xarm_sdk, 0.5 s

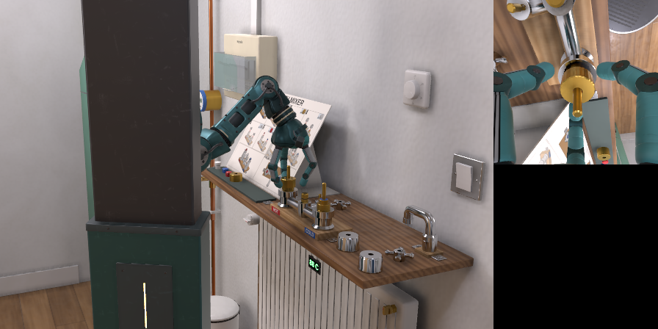R 257 -269 1040, 0 0 -100, 20 98 0, 55, tips 0 -36 152, 31 18 152, -31 18 152. Base. Camera -1248 -334 1458, 96 11 -24, 12 -99 0
arm.set_servo_cartesian([257.4, -268.8, 1040.1, -179.7, 0.0, 168.2])
arm.set_gripper_position(317)
arm.move_thumb(0.0, -36.1, 152.2)
arm.move_index(30.8, 17.8, 152.4)
arm.move_middle(-31.1, 17.9, 152.1)
base.move(0.0, 0.0, 0.0)

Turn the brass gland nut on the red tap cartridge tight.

arm.set_servo_cartesian([230.6, -254.9, 1038.9, -179.8, 0.0, 168.2])
arm.set_gripper_position(319)
arm.move_thumb(0.0, -35.8, 152.3)
arm.move_index(30.8, 18.4, 152.5)
arm.move_middle(-30.8, 17.7, 152.1)
base.move(-0.2, 0.0, 0.0)
